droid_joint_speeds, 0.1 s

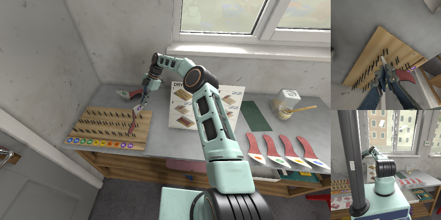R joints -6 74 42 45 -12 77 -113, 575 346 144, -33 37 -87, -65 -76 -8, 3. Torso joints 404. Base. Head 6 49. Camera -3 143 757, 66 7 -75, 10 -99 0

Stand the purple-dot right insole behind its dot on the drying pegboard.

[-0.03, 0.13, -0.02, -0.14, -0.01, 0.05, -0.04, 1.00, 0.000, 0.000, 0.000, 0.00, 0.00, 0.00]
